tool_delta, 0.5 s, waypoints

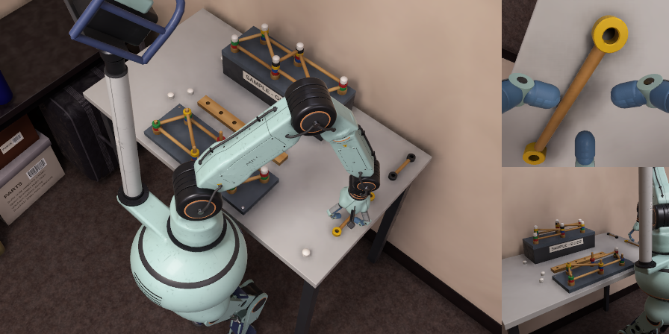R 289 1540 843, -6 100 6, -72 -8 69, 46, tips 0 -31 132, 27 15 132, -27 15 132. Base. Camera 1576, 0 83 55, 100 1 0

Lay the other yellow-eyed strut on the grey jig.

R499495512501500498500t500500500i500500500m500500500
